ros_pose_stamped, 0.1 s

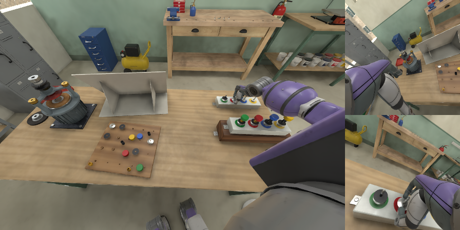R 455 -591 45, 6 7 -100, 75 -66 0, 14, tips 17 26 107, 17 66 108, 7 44 68, -10 41 60. L 339 382 429, 0 0 -100, -100 0 0, 96, tips 15 12 123, 21 -106 124, 4 -106 125, -12 -107 122. Base. Head -24 53. Camera 146 -30 566, 55 -25 -80, -41 -91 0
right_pose: {position: {x: 0.4551, y: -0.5907, z: 0.0449}, orientation: {x: -0.910, y: -0.412, z: -0.043, w: 0.019}}
right_gripper: {position: 0.0143}
right_thumb: {thumb_x: 0.0174, thumb_y: 0.0258, thumb_z: 0.1066}
right_index: {index_x: 0.0173, index_y: 0.0665, index_z: 0.1079}
right_middle: {middle_x: 0.0066, middle_y: 0.0438, middle_z: 0.0676}
right_ring: {ring_x: -0.0098, ring_y: 0.0414, ring_z: 0.0601}
left_pose: {position: {x: 0.3389, y: 0.3825, z: 0.4294}, orientation: {x: 0.707, y: -0.707, z: 0.001, w: 0.000}}
left_gripper: {position: 0.0960}
left_thumb: {thumb_x: 0.0151, thumb_y: 0.0120, thumb_z: 0.1231}
left_index: {index_x: 0.0211, index_y: -0.1057, index_z: 0.1242}
left_middle: {middle_x: 0.0040, middle_y: -0.1062, middle_z: 0.1253}
left_ring: {ring_x: -0.0125, ring_y: -0.1069, ring_z: 0.1215}
base: {forward: 0.0000, left: 0.0000, turn_left: 0.000}
head: {pan: -0.420, tilt: 0.926}

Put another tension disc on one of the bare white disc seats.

right_pose: {position: {x: 0.4551, y: -0.5907, z: 0.0444}, orientation: {x: -0.910, y: -0.411, z: -0.043, w: 0.019}}
right_gripper: {position: 0.0114}
right_thumb: {thumb_x: 0.0171, thumb_y: 0.0277, thumb_z: 0.1050}
right_index: {index_x: 0.0175, index_y: 0.0632, index_z: 0.1067}
right_middle: {middle_x: 0.0066, middle_y: 0.0438, middle_z: 0.0677}
right_ring: {ring_x: -0.0098, ring_y: 0.0414, ring_z: 0.0602}
base: {forward: -0.0001, left: 0.0002, turn_left: 0.000}
head: {pan: -0.423, tilt: 0.926}
